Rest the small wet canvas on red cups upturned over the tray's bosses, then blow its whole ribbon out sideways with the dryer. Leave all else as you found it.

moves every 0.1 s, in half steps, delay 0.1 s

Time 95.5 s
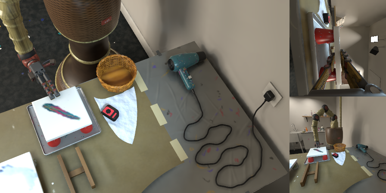C560 R416824436557498418499400501018e384722501

hold
R501496502500500500528
hold
hold
hold
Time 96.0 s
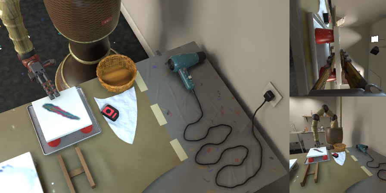C560 R416825436557499418499400501018e384721501

hold
hold
hold
hold
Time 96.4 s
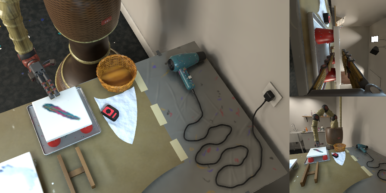C560 R416824436557499418499400501036e384722501

hold
hold
R500496503
R494496509
R487496519
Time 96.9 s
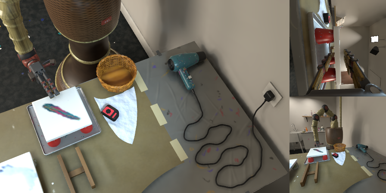C560 R416825436557499418499400501046e384722501

R477496536
R469494547
R469486547
R473474539
